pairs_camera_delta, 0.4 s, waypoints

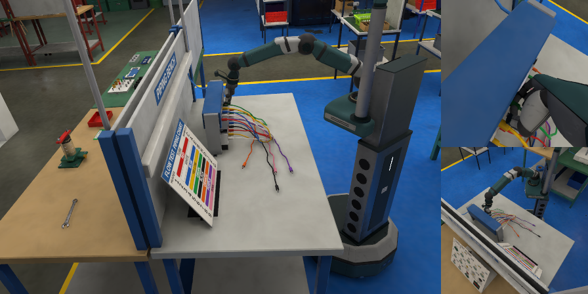R 29 -217 1755, -19 98 -2, 10 4 99, 0, tips 16 36 105, 18 58 108, 7 45 63. Base. Camera 964, -9 -83 -55

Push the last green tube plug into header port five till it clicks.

position x=-8 y=+0 z=-1 rotation rx=+0.0 ry=-0.3 rz=+0.1 grip=-1 thumb thumb_x=+3 thumb_y=+14 thumb_z=-8 index index_x=+3 index_y=-15 index_z=-9 middle middle_x=+0 middle_y=-1 middle_z=+0 | base forward=+0 left=+0 turn_left=+0.0
